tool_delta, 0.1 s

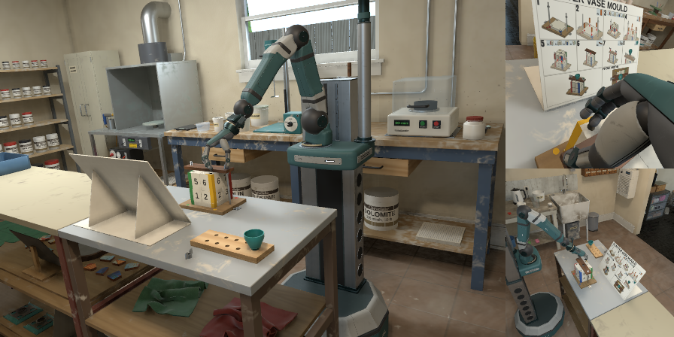R -158 352 1402, 2 93 -36, -100 1 -3, 43, tips 16 15 125, 24 73 126, 6 74 125. Base. Camera 1346, -2 26 97, 100 8 0

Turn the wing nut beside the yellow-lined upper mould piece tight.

R502505500499500500484t502527494i500500500m500500500 B500500500
